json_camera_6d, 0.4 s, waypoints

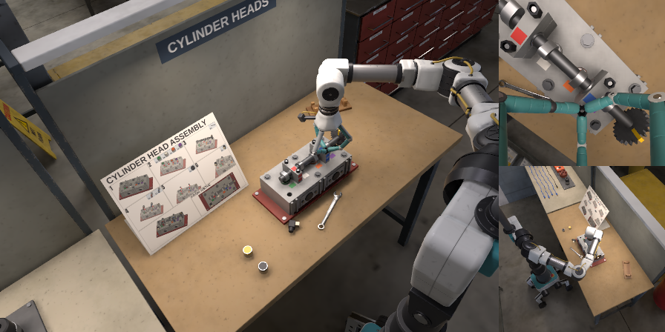R 262 -38 1334, 10 66 75, 61 -64 47, 8, tips 0 -10 166, 10 5 166, -9 5 166. Base. Camera 1952, -10 -66 -75
{"arm": {"position": [0.262, -0.038, 1.334], "rotation": [-0.787, -0.405, 0.466, 0.608, -0.636, 0.475], "gripper": 0.008, "thumb": [0.000, -0.010, 0.166], "index": [0.010, 0.005, 0.166], "middle": [-0.009, 0.005, 0.166]}, "base": [0.000, 0.000, 0.000]}

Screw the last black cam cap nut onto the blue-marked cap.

{"arm": {"position": [0.263, -0.039, 1.335], "rotation": [0.148, -0.750, 0.645, 0.983, 0.043, -0.176], "gripper": 0.000, "thumb": [0.000, -0.003, 0.163], "index": [-0.001, 0.001, 0.160], "middle": [0.001, -0.001, 0.160]}, "base": [0.000, 0.000, 0.000]}
